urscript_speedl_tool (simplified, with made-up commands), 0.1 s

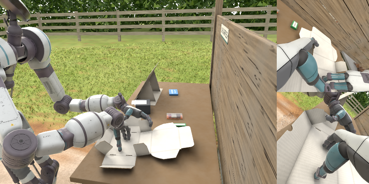R -113 735 1162, 9 100 -2, 27 -1 96, 95, tips 20 0 155, 29 117 155, 6 115 155. L -48 676 1276, -8 27 -96, -99 -11 5, 119, tips 21 41 132, 30 -157 133, 6 -161 133. Base. Camera 758, -1 34 94, 100 3 0

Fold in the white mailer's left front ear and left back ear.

right: speedl(in_tool([0.000, 0.000, 0.000, 0.00, 0.00, 0.00]), a=5)
right: rq_move(54)
right: set_thumb([0.000, -0.024, -0.005])
right: set_index([0.001, 0.020, 0.000])
right: set_middle([0.000, 0.000, 0.000])
left: speedl(in_tool([0.041, 0.083, -0.013, -0.04, 0.30, -0.05]), a=5)
left: rq_move(0)
left: set_thumb([0.000, 0.000, 0.000])
left: set_index([0.000, 0.000, 0.000])
left: set_middle([0.002, 0.010, 0.006])
set_base([0.000, 0.000, 0.00])
